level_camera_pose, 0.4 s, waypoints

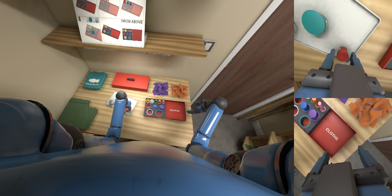R 368 728 335, -31 91 29, 68 0 73, 94. L -182 819 365, 0 100 0, 99 0 -14, 51. Base. Camera 856, 0 86 51, 100 0 0
R592682334469591529568500573094 L454705341500600500599500486051 B500500500

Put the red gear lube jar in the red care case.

L454705341500600500599500486047
